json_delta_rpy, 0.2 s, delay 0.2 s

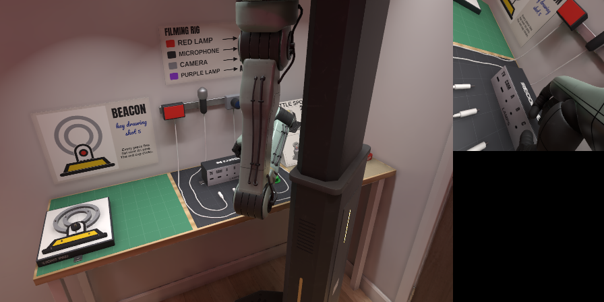R 285 -228 904, 12 -17 -98, 99 9 10, 12, tips 22 34 128, 23 78 130, 8 53 90, -13 48 80. Base. Camera -313 674 1493, 55 -70 -45, -80 -60 -3

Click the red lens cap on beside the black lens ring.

{"arm": {"position": {"x": -32.9, "y": 5.6, "z": -20.3}, "rotation": {"roll": -2.0, "pitch": 0.7, "yaw": -1.6}}}
